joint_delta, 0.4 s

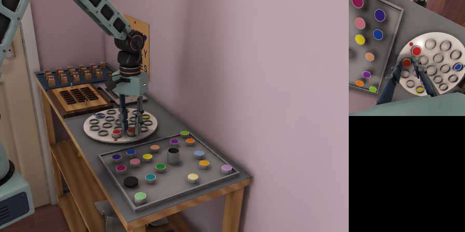R joints -17 31 -12 106 9 45 -22, 500 63 46, -1 0 -100, -37 93 1, 36. Torso joints 336. Camera -102 -724 568, 64 63 -44, 71 -70 3

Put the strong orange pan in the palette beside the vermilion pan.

R514491493475497534499500
